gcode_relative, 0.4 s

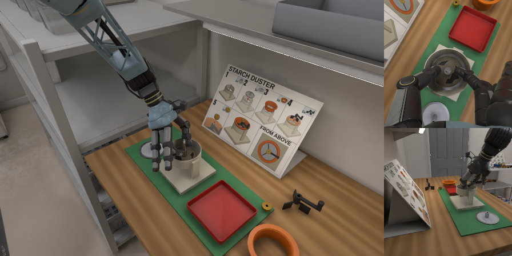R 697 4 127, 22 -48 -85, -91 -41 0, 30, tips 0 -28 176, 30 125 157, 0 25 178, -30 122 160. Camera 337 -498 686, 49 62 -61, 78 -62 0

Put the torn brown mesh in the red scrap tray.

G91 G1 X0.1 Y0.2 Z-10.3 A-0.1 B0.1 C-0.1 S30.3
